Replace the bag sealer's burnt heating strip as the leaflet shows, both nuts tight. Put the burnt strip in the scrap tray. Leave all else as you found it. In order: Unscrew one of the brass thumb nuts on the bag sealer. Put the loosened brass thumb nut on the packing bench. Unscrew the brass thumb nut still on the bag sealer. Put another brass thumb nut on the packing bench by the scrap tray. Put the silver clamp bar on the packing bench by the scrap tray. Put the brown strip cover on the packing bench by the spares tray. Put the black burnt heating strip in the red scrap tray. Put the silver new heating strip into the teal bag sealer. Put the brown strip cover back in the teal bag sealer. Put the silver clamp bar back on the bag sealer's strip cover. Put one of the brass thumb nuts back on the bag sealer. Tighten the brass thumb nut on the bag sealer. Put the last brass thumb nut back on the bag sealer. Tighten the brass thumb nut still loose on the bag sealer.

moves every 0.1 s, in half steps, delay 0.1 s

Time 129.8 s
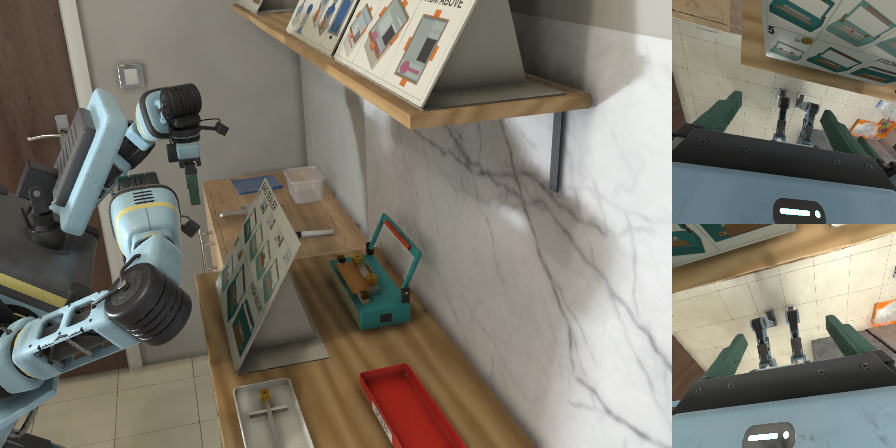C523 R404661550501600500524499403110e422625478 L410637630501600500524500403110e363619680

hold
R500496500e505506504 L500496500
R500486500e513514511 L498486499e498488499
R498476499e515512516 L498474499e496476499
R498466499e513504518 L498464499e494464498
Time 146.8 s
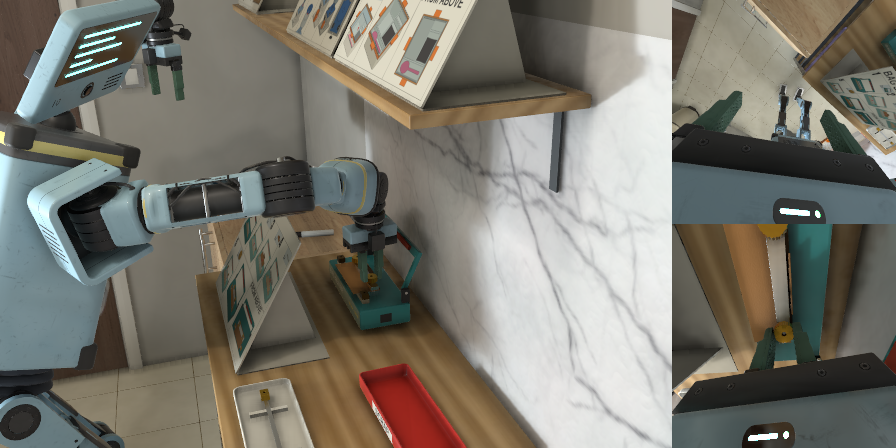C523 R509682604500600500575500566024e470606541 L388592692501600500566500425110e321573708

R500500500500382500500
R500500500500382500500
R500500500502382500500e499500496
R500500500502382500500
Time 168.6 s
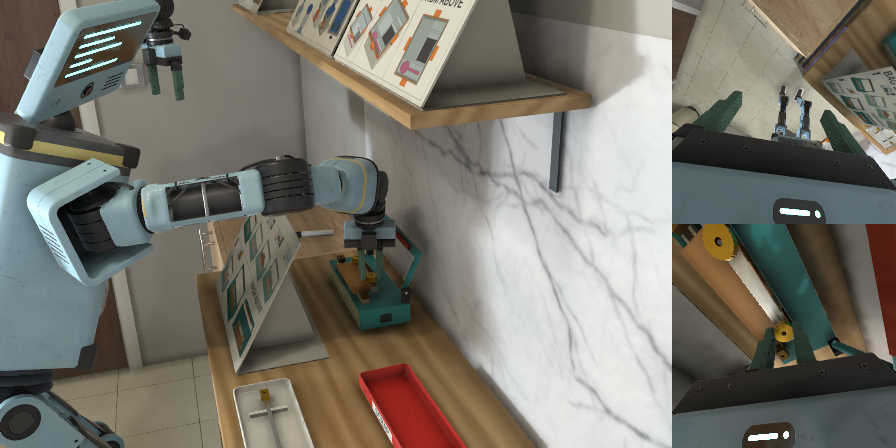C523 R510681604500600500600500505024e470605541 L388592692501600500566500425110e321573708

R498500500502384500500
R498500500502382500500e501504498
R498500500500382500500
R498500500500382500500
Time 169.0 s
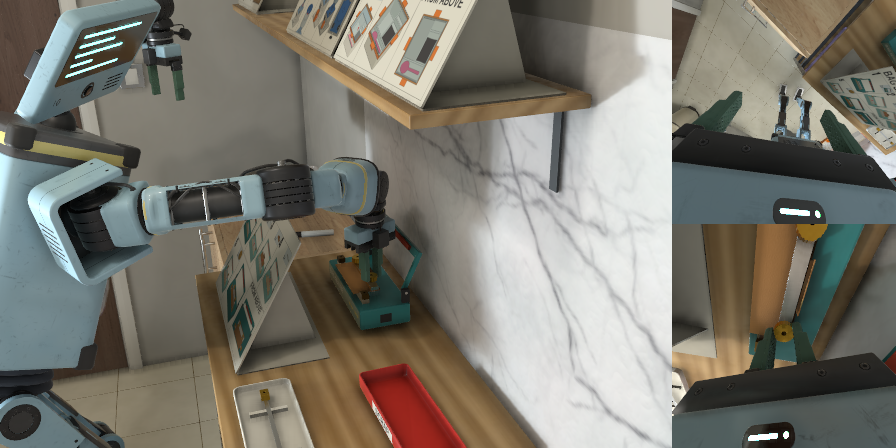C523 R510681604500600500561500579024e470607541 L388592692501600500566500425110e321573708

R498500500502382500500
R498500500502382500500e499502496
R498500500502382500500
R498500500502382500500
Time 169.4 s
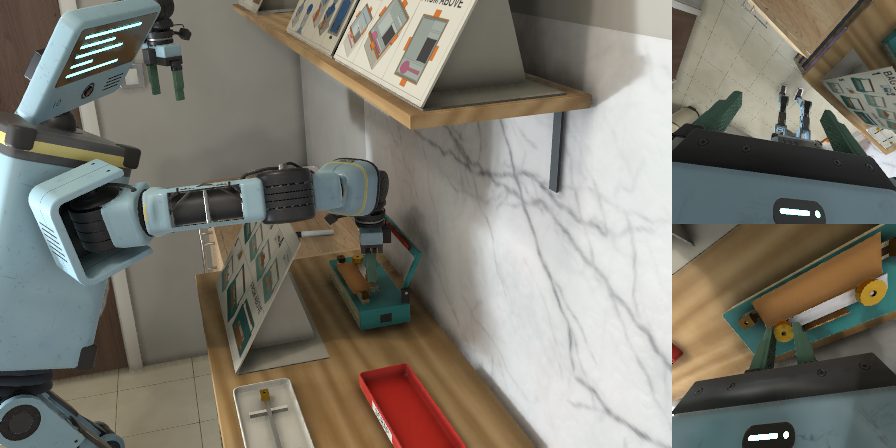C523 R510681604500600500477500597024e470608540 L388592692501600500566500425110e321573708

R498500500502382500500
R498500500502382500500
R498500500502382500500e501504498
R500500500500382500500
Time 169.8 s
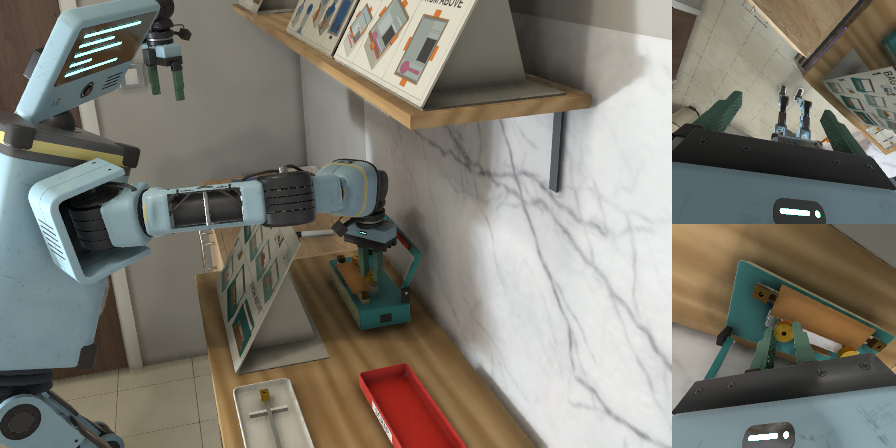C523 R510681604500600500410500544024e470609540 L388592692501600500566500425110e321573708

R500500500500380500500
R500498498502382500500e501504496
R500498500502382500500
R500498500500382500500
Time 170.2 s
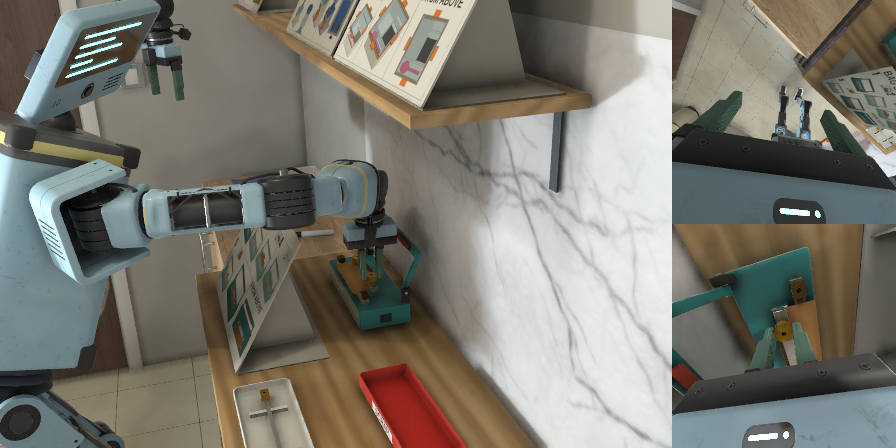C523 R509681604500600500409500458024e470611539 L388592692501600500566500425110e321573708

R500498500500382500500e500502502
R500498500502382500500
R500498500502382500500
R500498500502382500500e500500500
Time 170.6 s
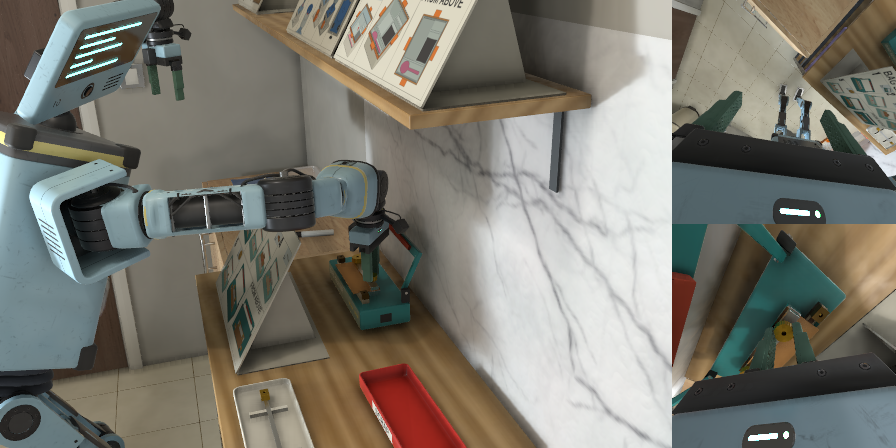C523 R509681604500600500486500401024e470612539 L388592692501600500566500425110e321573708

R500498500502382500500
R500498500502386500500
R500498500502406500500
R500498500502432500500
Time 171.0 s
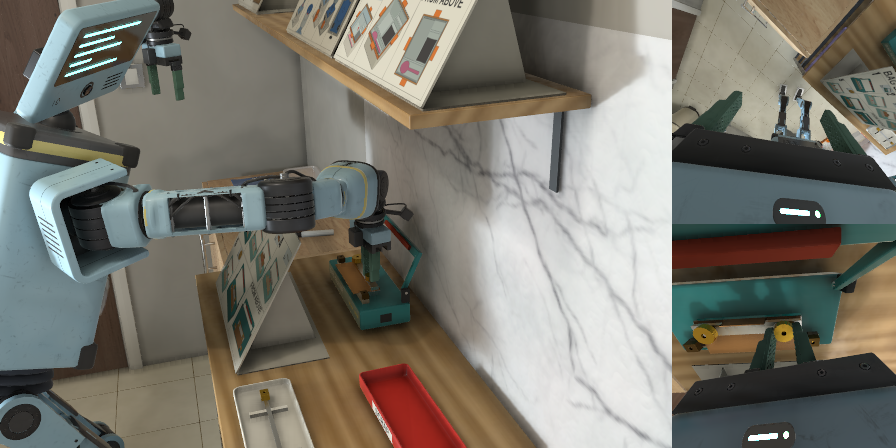C523 R509681604500600500562500422024e470612539 L388592692501600500566500425110e321573708

R500498500502462500500
hold
R500498500500498500500
hold
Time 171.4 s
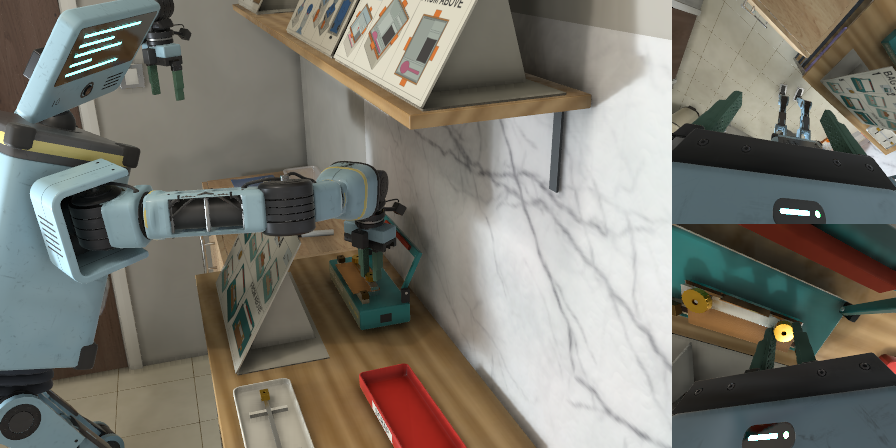C523 R509681604500600500574500433024e470613539 L388592692501600500566500425110e321573708

R500498500500500500510
R500498500500500500507
R500500500500504500500
R500498500500528500500
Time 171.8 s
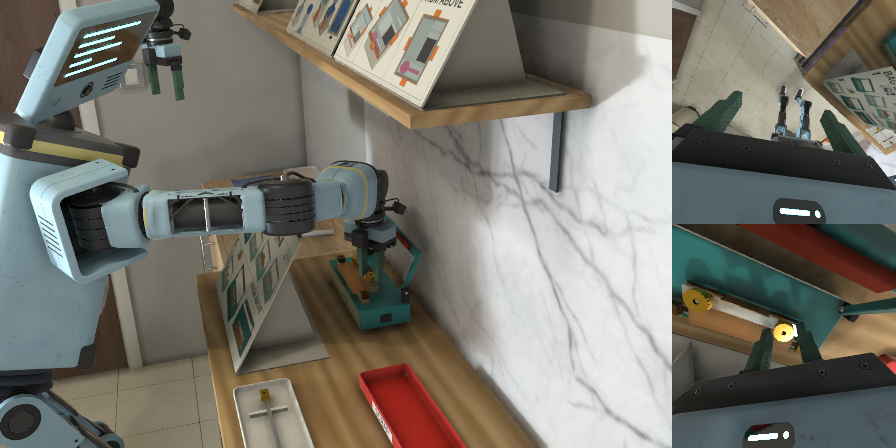C523 R509681604500600500574500433031e470612539 L388592692501600500566500425110e321573708

R500496500500556500500e500490500
R500496500500584500500
R498498500500606500500
R500498500500616500500
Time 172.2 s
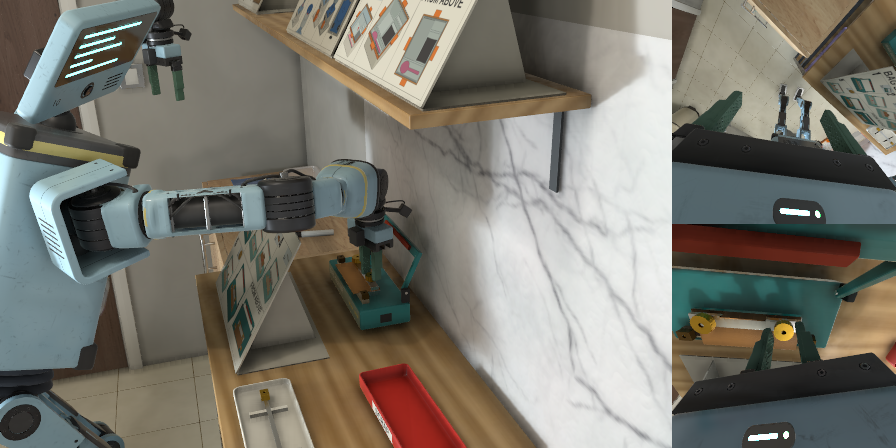C523 R509680604500600500524500403031e470611539 L388592692501600500566500425110e321573708

R500500500500618502500
R500500500500618502500e501492506
R500500500498618500500
R500498500498618500500
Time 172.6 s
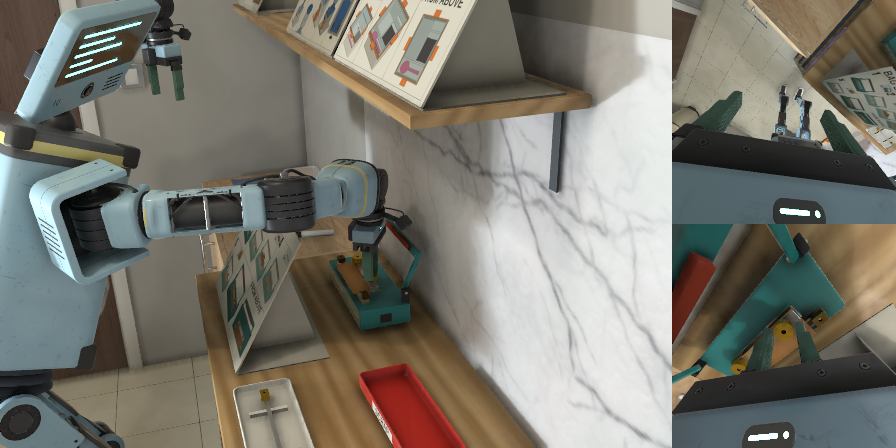C523 R509680604500600500449500414031e470610539 L388592692501600500566500425110e321573708

R500502500500618500500
R500500500500618500500
R500500500500618500500e498488500
R500500500500618500500
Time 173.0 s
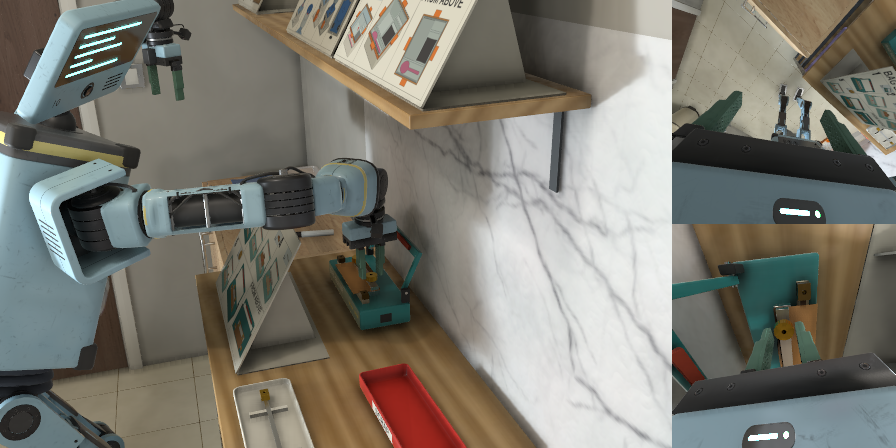C523 R509680604500600500401500485031e470609539 L388592692501600500566500425110e321573708

R500500500500618500500
R500500500500618502500
R500500500500618502500
R500500500498618500500e499490504
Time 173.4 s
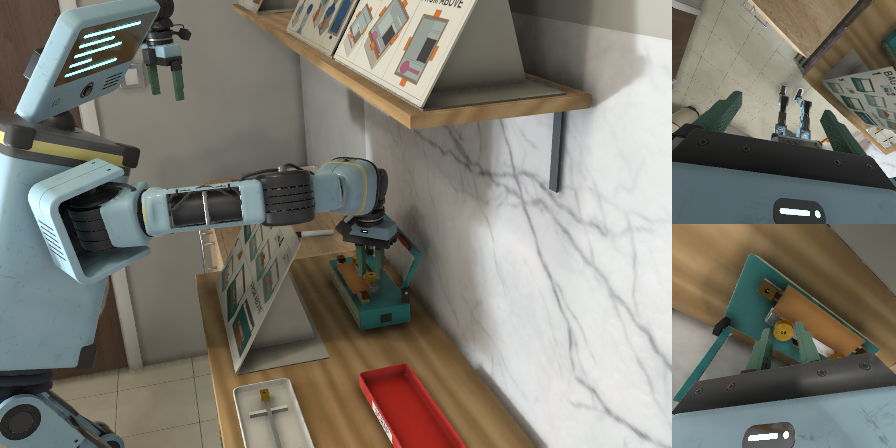C523 R509680604500600501426499567031e470609539 L388592692501600500566500425110e321573708

R500502500498614500500
R500506500500596500500
R500510500500572500500
R500508500500538500500
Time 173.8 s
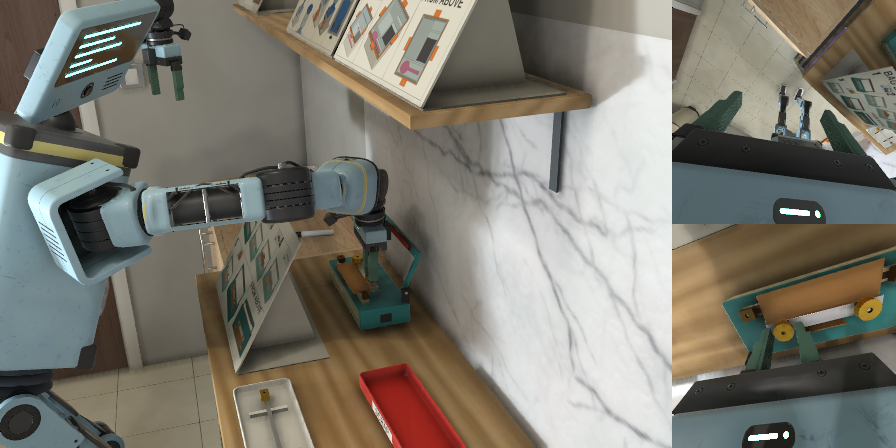C523 R509681604500600500494500600031e470608540 L388592692501600500566500425110e321573708

R500502500500512500469
R500500500500502500500
hold
hold
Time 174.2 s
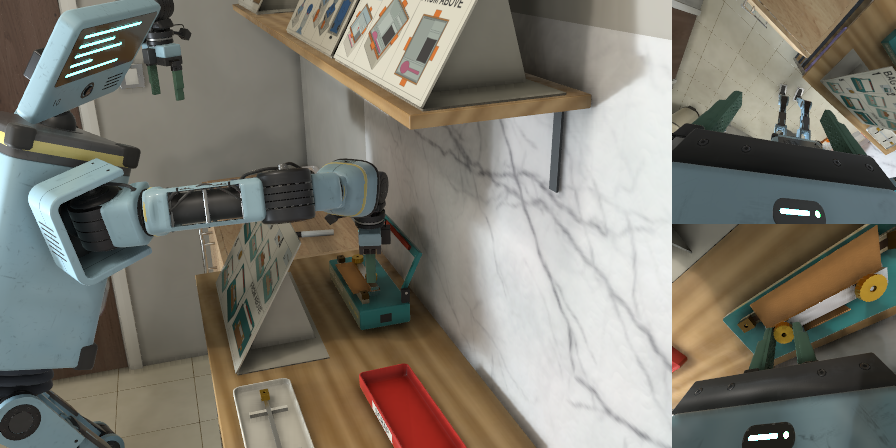C523 R509682604500600500505500600025e470608540 L388592692501600500566500425110e321573708

R500500500500496500500
R500500500500472500500
R500500500500444500500
R500500500500416500500e500502502
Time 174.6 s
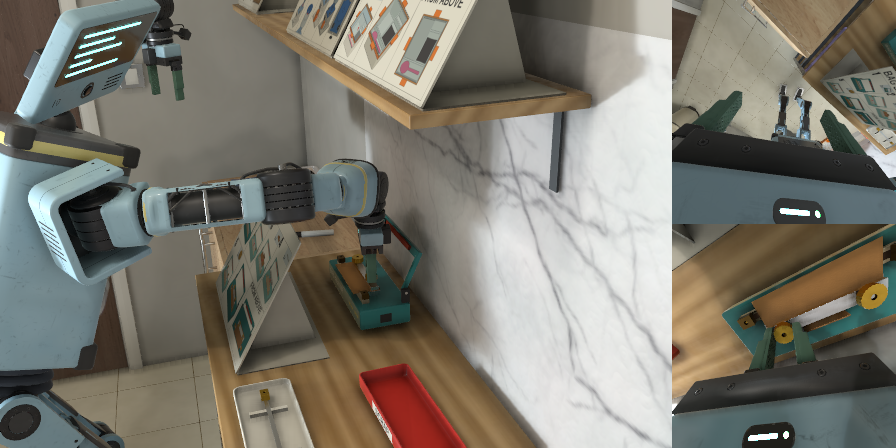C523 R509682604500600500484500599024e470609540 L388592692501600500566500425110e321573708

R500500500500394500500
R500500500502384500500
R500500500502382500500
R500500500502382500500e500498498
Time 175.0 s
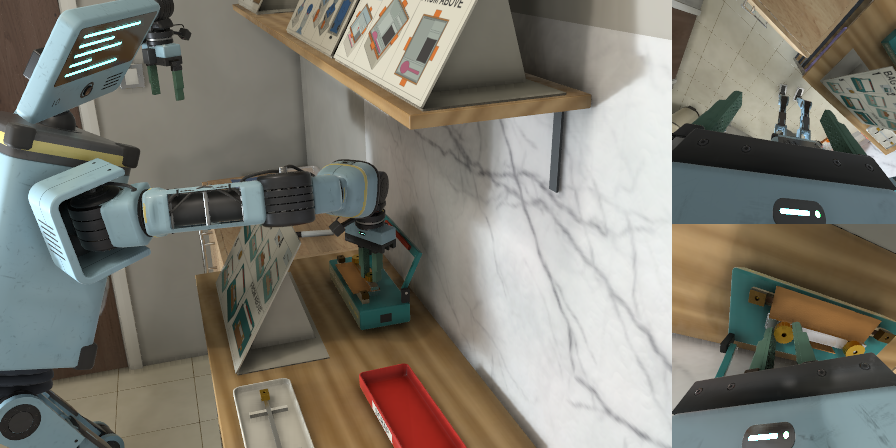C523 R509682604500600500411500545024e470610540 L388592692501600500566500425110e321573708

R500500500502382500500
R500500500502382500500
R500500500502382500500
R500500500502382500500
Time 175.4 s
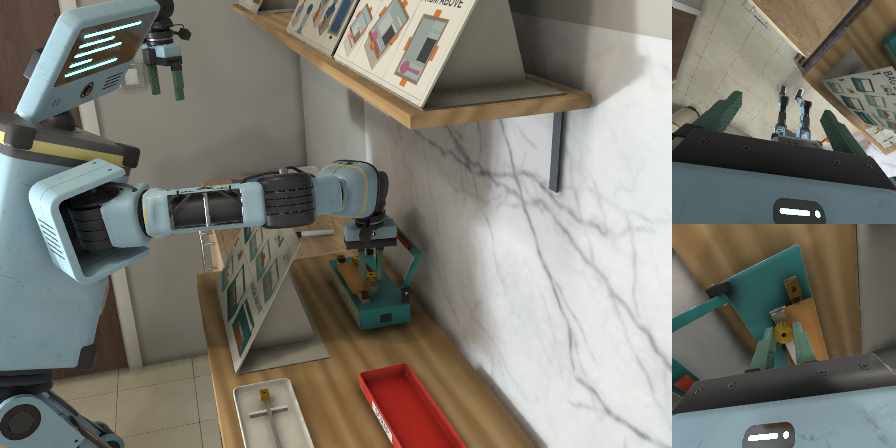C523 R510682604500600500405500469024e470610540 L388592692501600500566500425110e321573708

R500500500502382500500
R500500500502382500500e500498498
R500500500500382500500
R500500500500382498500
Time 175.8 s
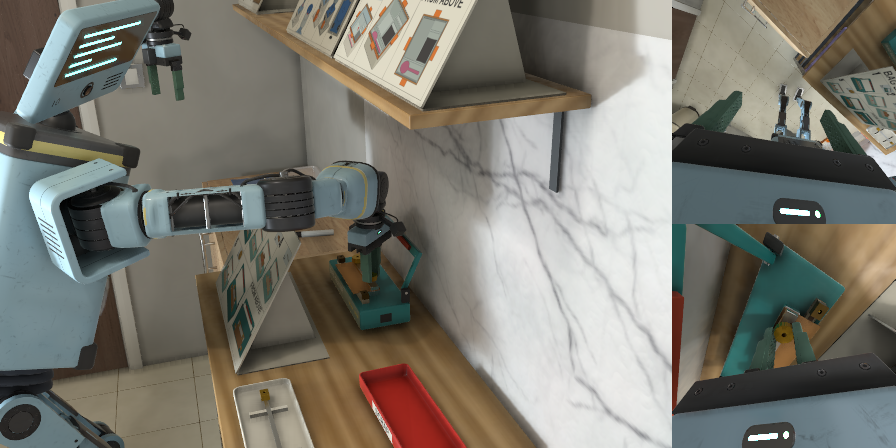C523 R509681604500600500464500407024e470611539 L388592692501600500566500425110e321573708

R500502500500382498500
R500500500500382500500
R500500500500386500500e500500502
R500500500500404500500
